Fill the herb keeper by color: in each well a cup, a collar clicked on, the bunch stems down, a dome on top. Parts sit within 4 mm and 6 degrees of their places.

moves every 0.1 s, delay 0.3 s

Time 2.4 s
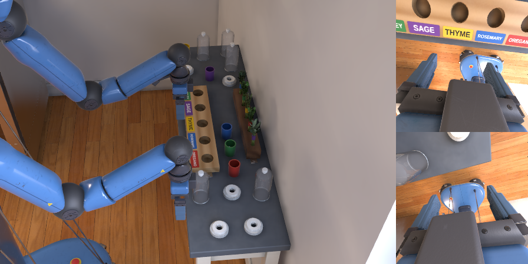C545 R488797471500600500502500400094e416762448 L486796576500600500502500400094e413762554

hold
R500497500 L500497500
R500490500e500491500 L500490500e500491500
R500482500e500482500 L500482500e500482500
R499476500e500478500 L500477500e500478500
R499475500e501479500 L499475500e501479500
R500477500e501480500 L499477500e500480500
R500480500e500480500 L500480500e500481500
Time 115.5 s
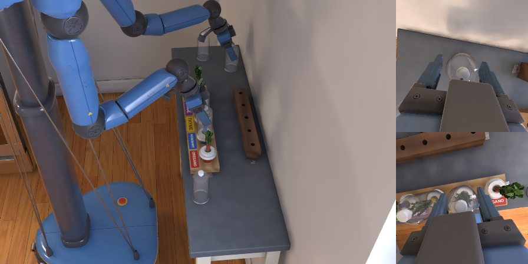C545 R509793560541591503509500400058e419755515 L539808674541591503509500400073e442748638

hold
hold
hold
hold
hold
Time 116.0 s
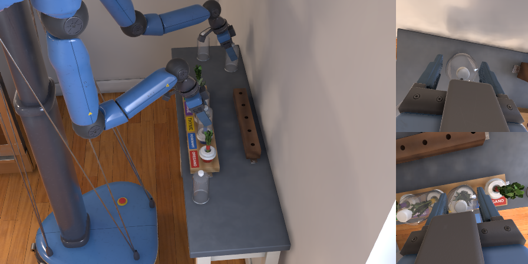C545 R509793560541591503509500400058e419755515 L539808674541591503509500400073e442748638

hold
hold
hold
hold
hold
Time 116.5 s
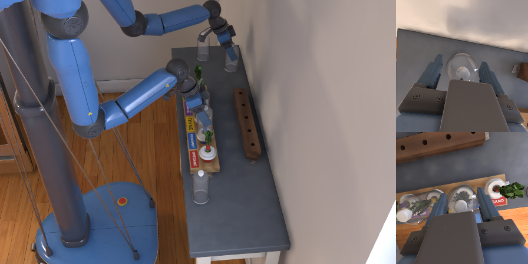C545 R509793560541591503509500400058e419755515 L539808674541591503509500400073e442748638

hold
hold
hold
hold
hold
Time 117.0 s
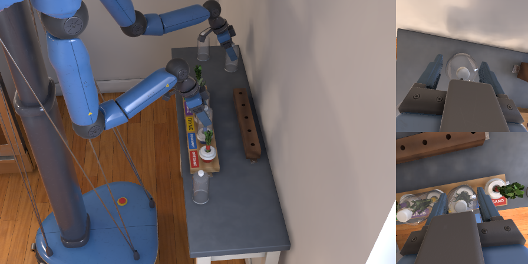C545 R509793560541591503509500400058e419755515 L539808674541591503509500400073e442748638

hold
hold
hold
hold
hold
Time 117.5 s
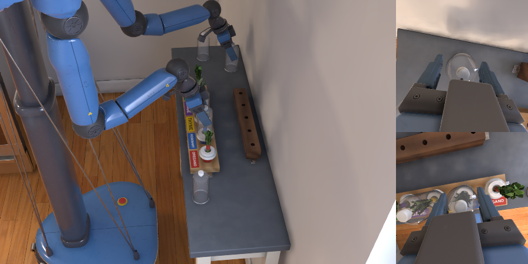C545 R509793560541591503509500400058e419755515 L539808674541591503509500400073e442748638

hold
hold
hold
hold
R500501500500500500515 L500500500500500500479
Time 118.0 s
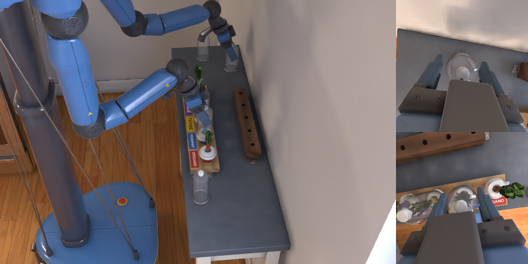C545 R509793560541591503509500400058e419755515 L539808674541591503509500400073e442748638

hold
hold
hold
hold
hold
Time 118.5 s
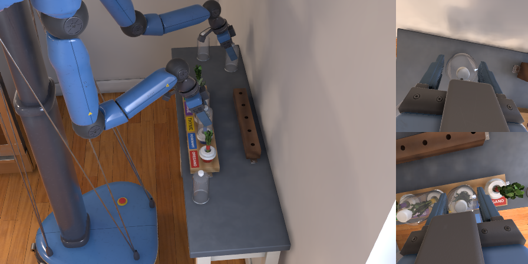C545 R509793560541591503509500400064e419755515 L538808674541591503509500400059e442748638

L500499500500500500492
R500492500 L500492498
R500479500 L500482495
R499470499 L498473484
R499467499 L496467470
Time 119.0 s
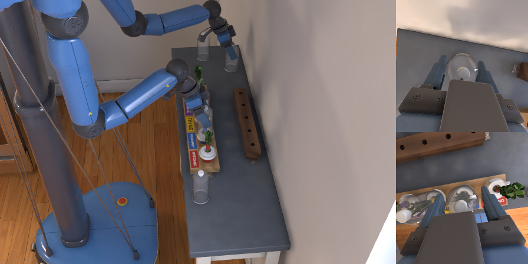C545 R509792560541591503509500400073e420755516 L539806674541591503509500400058e442748638

R499470494 L494466461
R499476484 L493467457
R498484471 L491469455
R497492459 L488471454
R496499452 L484472454
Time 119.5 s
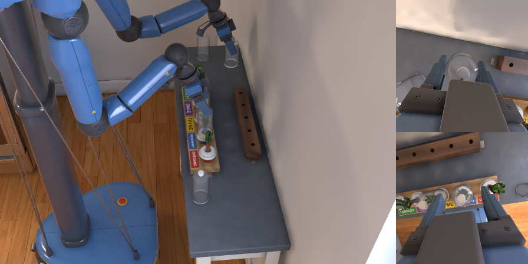C545 R509776557541591504509500400073e422755517 L536789657541591504509500400058e437751631

R496506451 L480474455
R496513452 L476475456
R496519454 L474476458
R497522455 L472478459
R497523455 L471480459
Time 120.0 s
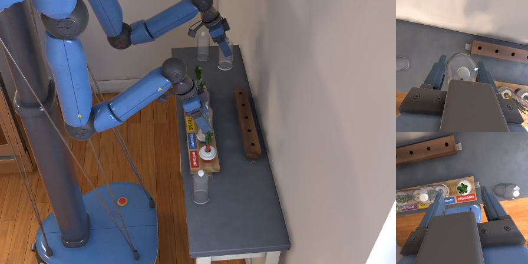C545 R507777531541591504509500400073e412755514 L526774632541591504509500400058e430753624

R497521457 L470484460
R497518460 L471490462
R498515467 L476496468
R499511476 L482502477
R500506487 L489503487
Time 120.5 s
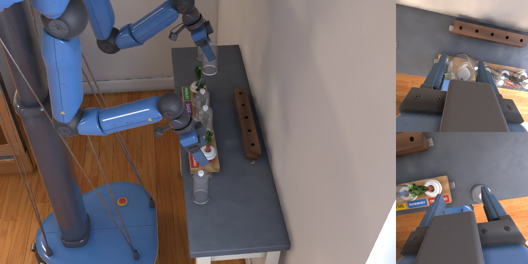C545 R505788507541591504509500400073e405754518 L510764610541591504509500400058e421755620

R500503495 L496502495
hold
hold
hold
R499501500
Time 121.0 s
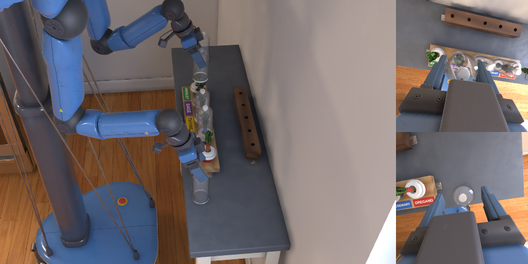C545 R505792500541591504509500400073e406754519 L505765603541591503509500400058e417755620

R499510500 L500501500
R500520501 L500503500
R501525501 L500504500
R501527500 L500505499
R500524500 L500509499
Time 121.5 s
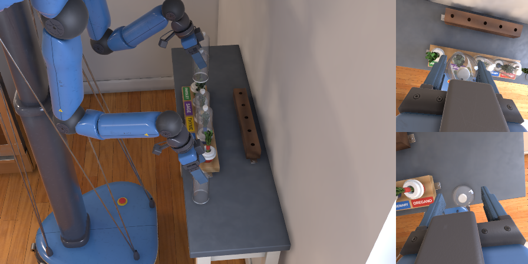C545 R505797500541591503509500400073e405754519 L505765603541591503509500400058e417755621

R499518500 L499514500
R499509500 L499520500
L499525500
L499527500
R500500500 L500527500
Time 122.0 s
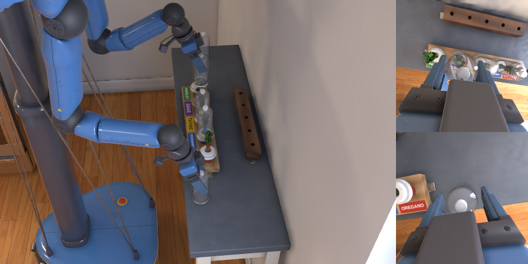C545 R505808500541591503509500400073e404754519 L505772603541591504509500400058e413755622

L500526500
L500525500
L500519500
L499513500
L500510500
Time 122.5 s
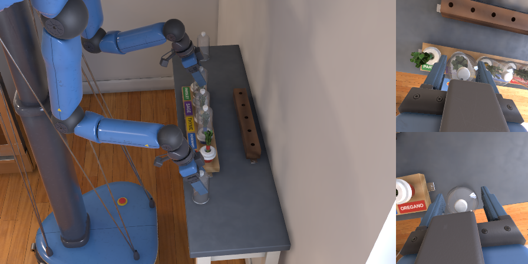C545 R505808500541591503509500400073e404754519 L505787603541591504509500400058e407755623

L500508500
L500504500
hold
hold
hold
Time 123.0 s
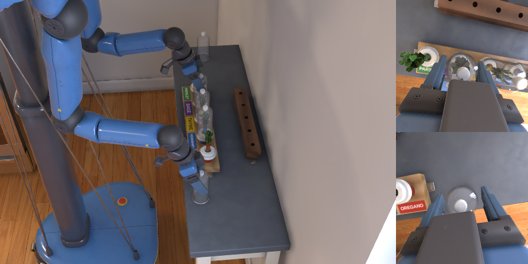C545 R505808500541591503509500400073e404754519 L505793603541591503509500400058e406755624

hold
hold
hold
hold
hold
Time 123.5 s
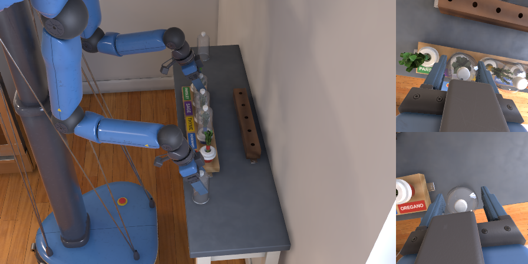C545 R505808500541591503509500400073e404754519 L505793603541591503509500400058e406755624

hold
hold
hold
hold
hold
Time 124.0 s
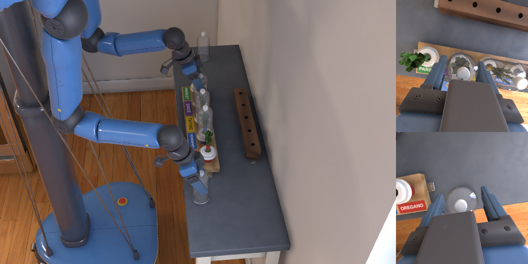C545 R505808500541591503509500400073e404754519 L505793603541591503509500400058e406755624

hold
hold
hold
hold
hold
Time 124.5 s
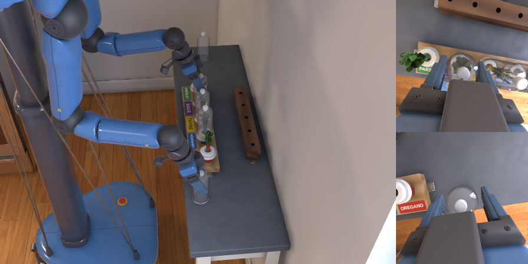C545 R505808500541591503509500400073e404754519 L505793603541591503509500400058e406755624

hold
hold
hold
hold
hold
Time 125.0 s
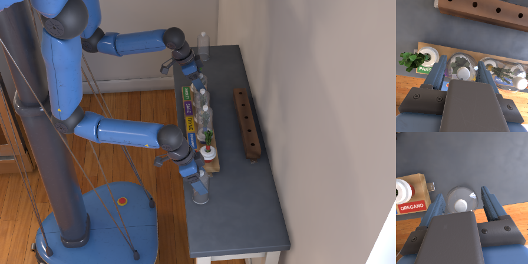C545 R505808500541591503509500400073e404754519 L505793603541591503509500400058e406755624

hold
hold
hold
hold
hold
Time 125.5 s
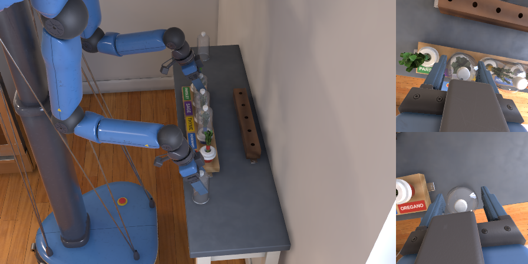C545 R505808500541591503509500400073e404754519 L505793603541591503509500400058e406755624

hold
hold
hold
hold
hold
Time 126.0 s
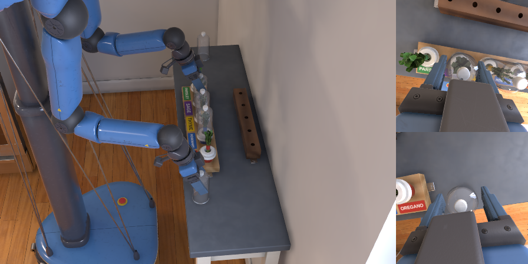C545 R505808500541591503509500400073e404754519 L505793603541591503509500400058e406755624

hold
hold
hold
hold
hold
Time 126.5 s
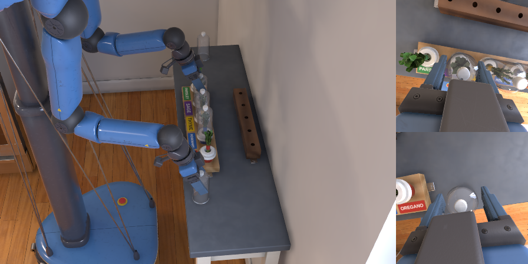C545 R505808500541591503509500400073e404754519 L505793603541591503509500400058e406755624

hold
hold
hold
hold
hold
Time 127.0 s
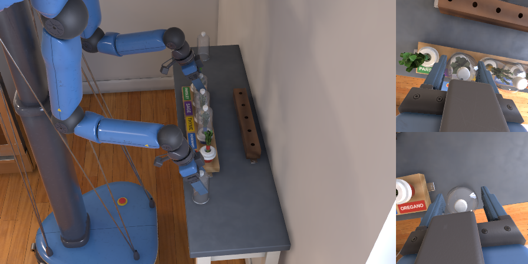C545 R505808500541591503509500400073e404754519 L505793603541591503509500400058e406755624

hold
R500500500500500500480 L499501500500500501515
hold
hold
hold
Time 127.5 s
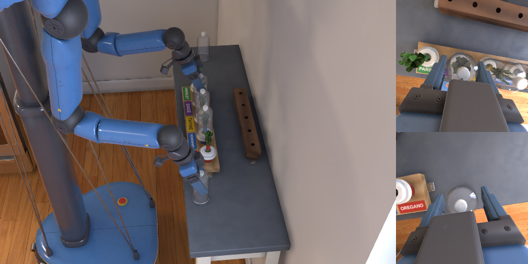C545 R505808500541591503509500400073e404754519 L505793603541591503509500400058e406755624

hold
hold
hold
hold
R500494501500500500494 L500493500
